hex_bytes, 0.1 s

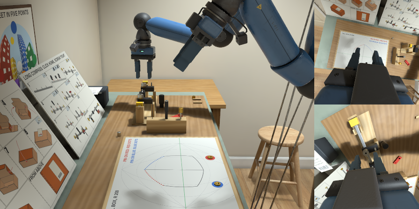R -60 325 1352, 0 100 0, 98 0 -21, 40. L 56 155 774, -59 81 2, 3 0 100, 40. Base. Camera 475, 0 32 95, 100 1 0

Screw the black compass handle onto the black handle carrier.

7FC8097F280580160191F80080080080080080093E800800800
